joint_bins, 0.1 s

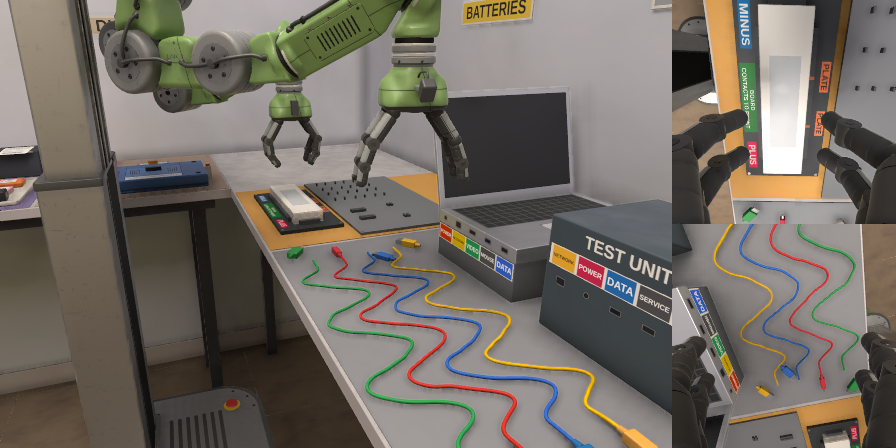R joints 41 -18 95 38 115 154 -95, 391 -470 185, 0 0 -100, -98 19 0, 126, tips 18 -74 147, 18 74 147, -18 74 147, -18 -74 147. L joints -38 -42 81 78 68 -157 -72, 325 3 120, 0 0 -100, 100 2 0, 61, tips 18 39 146, 18 -39 146, -18 -39 146, -18 39 146. Torso joints 779. Base. Camera 70 -1122 356, 29 90 -33, 95 -31 -1

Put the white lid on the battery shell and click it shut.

128 128 125 131 128 128 128 255 128 128 128 128 128 128 128 128 128 128 128 128 128 126 131 126 126 131 125 123 128 128 128 128 128 128 128 128 128 128 128 128 130 128 128 128
